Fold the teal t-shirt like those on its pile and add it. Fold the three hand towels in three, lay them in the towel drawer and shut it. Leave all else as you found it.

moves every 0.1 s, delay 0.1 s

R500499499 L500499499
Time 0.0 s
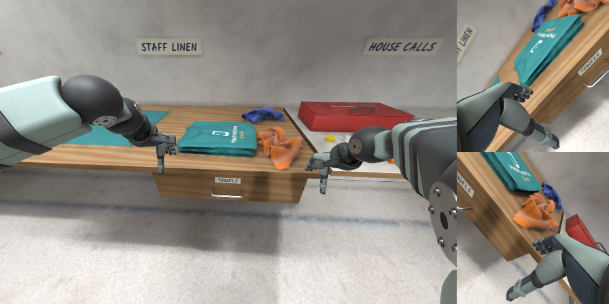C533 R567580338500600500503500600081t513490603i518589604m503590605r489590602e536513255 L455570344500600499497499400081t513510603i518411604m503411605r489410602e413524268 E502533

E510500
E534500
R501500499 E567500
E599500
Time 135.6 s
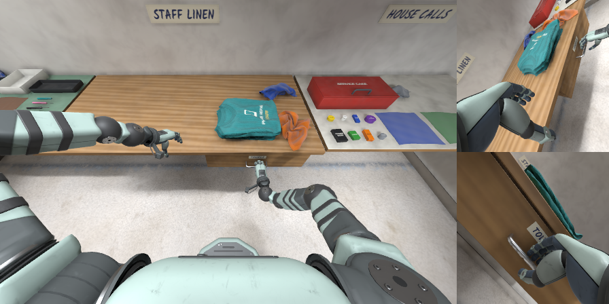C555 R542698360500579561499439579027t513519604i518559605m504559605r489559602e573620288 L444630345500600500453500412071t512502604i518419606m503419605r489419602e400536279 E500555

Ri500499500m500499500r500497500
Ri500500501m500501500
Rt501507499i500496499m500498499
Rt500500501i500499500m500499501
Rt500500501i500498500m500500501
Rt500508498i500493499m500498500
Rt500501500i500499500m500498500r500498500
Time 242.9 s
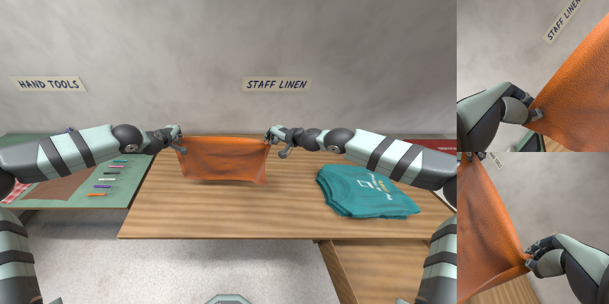C542 R543600377481591538459458581000t515539602i523548605m504549605r490544602e603551282 L450600377502591542494542410000t513467605i518455606m503457606r489462603e403546282 E500542

hold
hold
hold
hold
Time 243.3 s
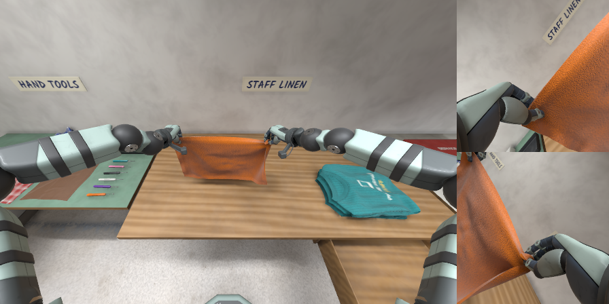C542 R543600377481591538459458581000t515539602i523548605m504549605r490544602e603551282 L450600377502591542494542410000t513467605i518455606m503457606r489462603e403546282 E500542

hold
hold
hold
hold
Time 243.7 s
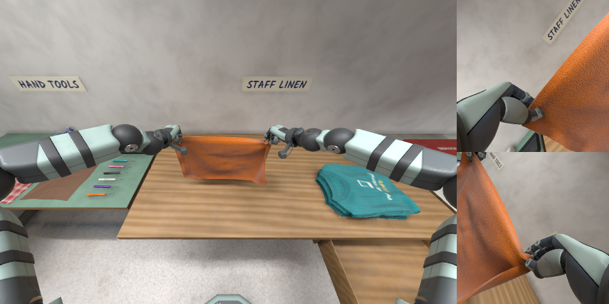C542 R543600377481591538459458581000t515539602i523548605m504549605r490544602e603551282 L450600377502591542494542410000t513467605i518455606m503457606r489462603e403546282 E500542

hold
hold
hold
hold
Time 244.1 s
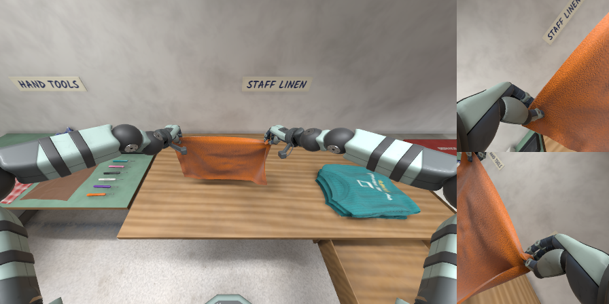C542 R543600377481591538459458581000t515539602i523548605m504549605r490544602e603551282 L450600377502591542494542410000t513467605i518455606m503457606r489462603e403546282 E500542

hold
B503499500
B511498500
B522496500
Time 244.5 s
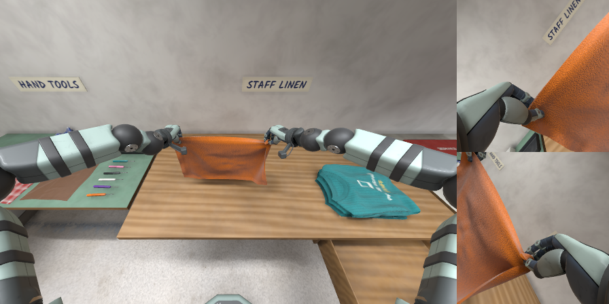C542 R543600377481590538459457581000t515539602i523548605m504549605r490544602e603551282 L450600377502590543494543410000t513467605i518455606m503457606r489462603e403546283 E500542

B533493500
B539492500
B539492500
B535493500
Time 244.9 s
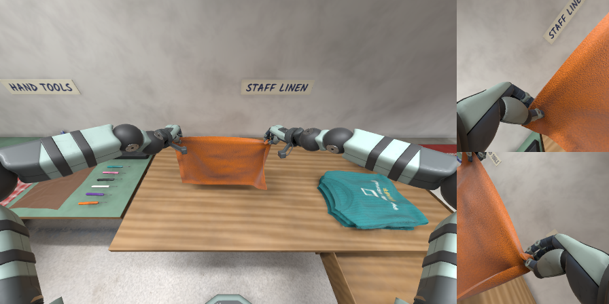C542 R543601377481591538459458581000t515539602i523548605m504549605r490544602e603552280 L450600377502591542495542410000t513467605i518455606m503457606r489462603e403547281 E500542

B525494501
B512497501
L498496492
hold
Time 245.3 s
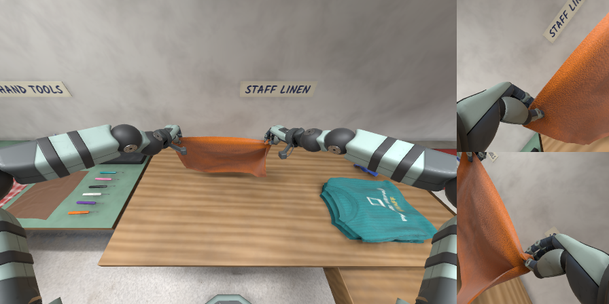C543 R543601375481591538459458581000t515539602i523548605m504549605r490544602e603551279 L450600375502591542494542410000t513467605i518455606m503457606r489462603e402546280 E500542

hold
hold
hold
hold
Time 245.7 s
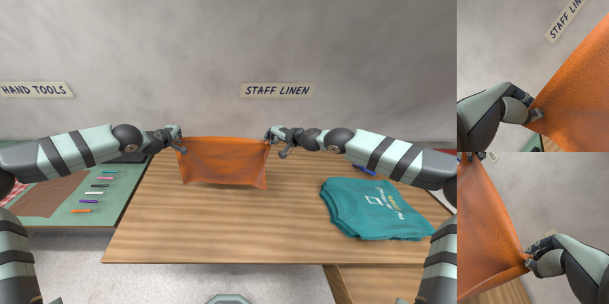C542 R543600377481591538459458581000t515539602i523548605m504549605r490544602e603551282 L450600377502591542494542410000t513467605i518455606m503457606r489462603e403546283 E500542

hold
hold
hold
R500499498 L500499498
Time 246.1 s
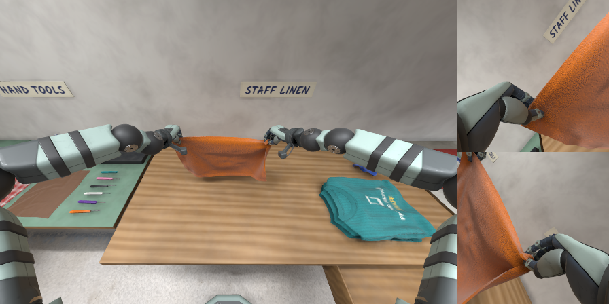C542 R543600377481591538459457581000t515539602i523548605m504549605r490544602e603551282 L450600376502591542494543410000t513467605i518455606m503457606r489462603e403546282 E500542

R500500500500499500500 L500500500500500500500
R500502497499494499500 L499503497
R499503493499488498500 L497505493501500500500
R499503491499485498500 L496505490
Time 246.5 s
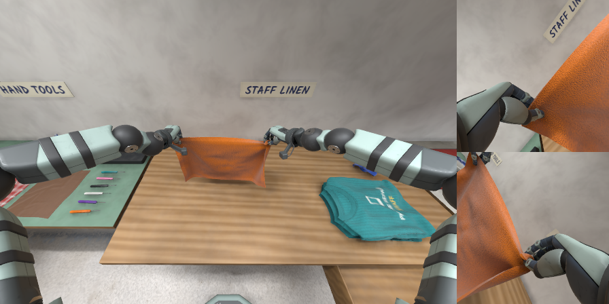C542 R543601376480591536454459579000t515539602i523548605m504549605r490544602e603552282 L450601376502590543494543410000t513467605i518455606m503457606r489462603e403546282 E500542

R498503491498484497500 L496504490501499500500
R498504491498484497500 L497505491
R498504492498483498500 L497506492
R499505492498483498500 L497506491501500499500
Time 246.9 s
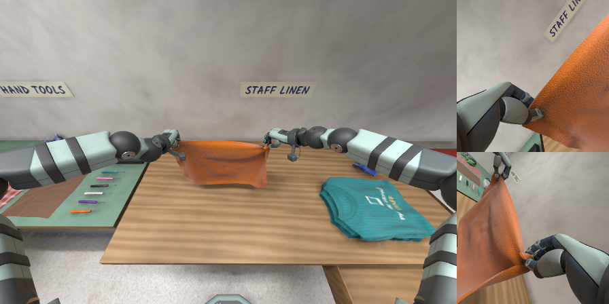C542 R542603373476593529436462567000t515539602i522548605m504548605r490544602e604552282 L449603373501590544495544410000t513467605i518455606m503457606r489462603e400547281 E500542

R498504492498484497500 L496506491
R498504491498484497500 L496506491501499500500
R498504491498484497500 L496505491
R498504491498484498500 L497505491
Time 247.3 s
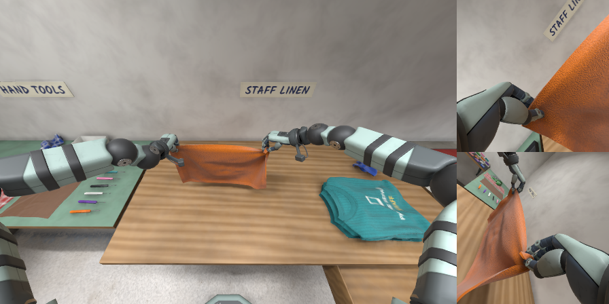C542 R541606370474594520420467550000t515539602i522548605m504548605r490544602e602553284 L447606370501589545496545411000t513467605i518455606m503457606r489462603e398549279 E500542

R498504492498483498500 L497504492501500500500
R498505492498483498500 L497505492
R498505492498484497500 L497505491501499500500
R498504491499484497500 L497505491
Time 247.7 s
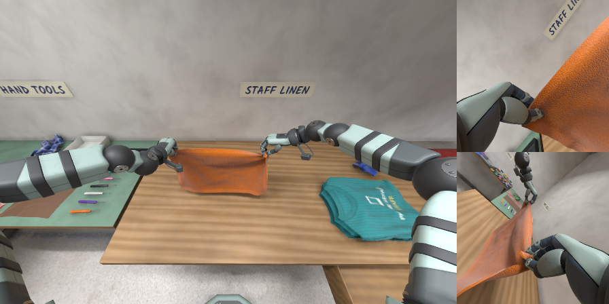C542 R540609366473596509408472528000t516539602i522548605m504548605r490544602e596554289 L446608366501589546497546411000t513467605i518455606m503457606r489462603e395551277 E500542

R497504491499485498500 L497504492501499499500
R498503494499490499500 L498503494
hold
hold
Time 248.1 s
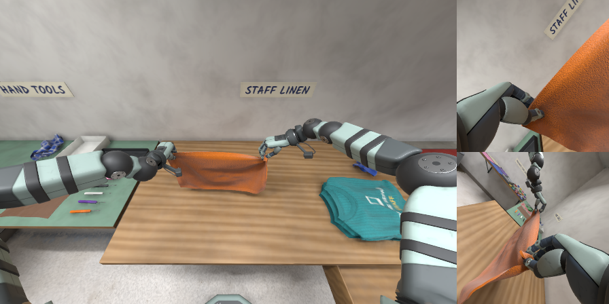C542 R539610364474596504405474514000t516539602i522548605m504548605r490544602e593554292 L445610364501588547498547412000t513467605i518455606m503457606r489462603e394552276 E500542

hold
hold
hold
hold
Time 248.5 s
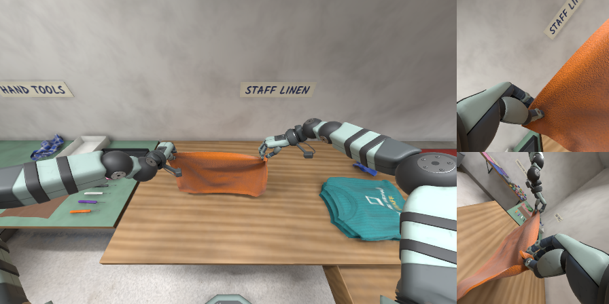C542 R539610364474596504405474514000t516539602i522548605m504548605r490544602e592554292 L445610364501588547498547412000t513467605i518455606m503457606r489462603e394552276 E500542

hold
hold
hold
hold
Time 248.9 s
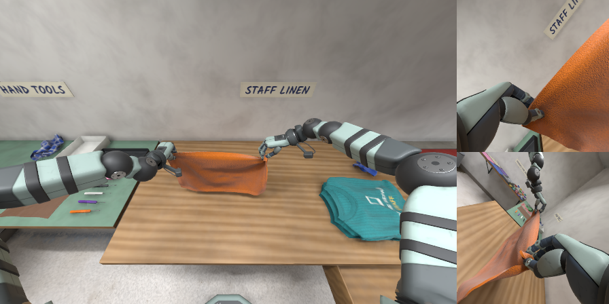C542 R539610364474596504405474514000t516539602i522548605m504548605r490544602e592554292 L445610364501588547498547412000t513467605i518455606m503457606r489462603e394552276 E500542

hold
hold
hold
hold
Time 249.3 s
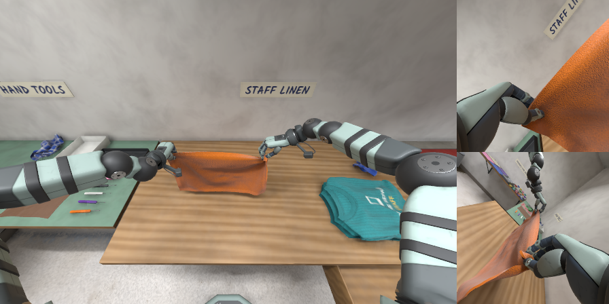C542 R539610364474596504405474514000t516539602i522548605m504548605r490544602e592554292 L445610364501588547498547412000t513467605i518455606m503457606r489462603e394552276 E500542

hold
hold
hold
hold
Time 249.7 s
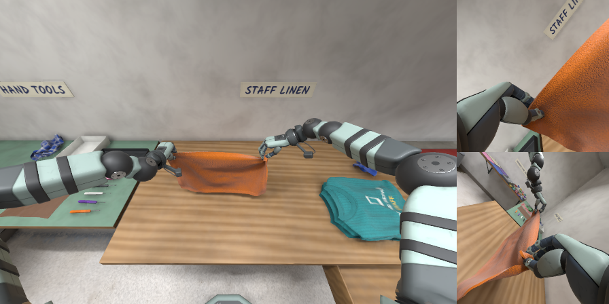C542 R539610364474596504405474514000t516539602i522548605m504548605r490544602e592554292 L445610364501588547498547412000t513467605i518455606m503457606r489462603e394552276 E500542

hold
hold
hold
hold
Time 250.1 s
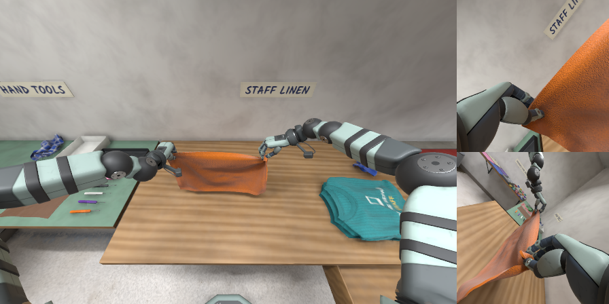C542 R539610364474596504405474514000t516539602i522548605m504548605r490544602e592554292 L445610364501588547498547412000t513467605i518455606m503457606r489462603e394552276 E500542

hold
hold
hold
hold
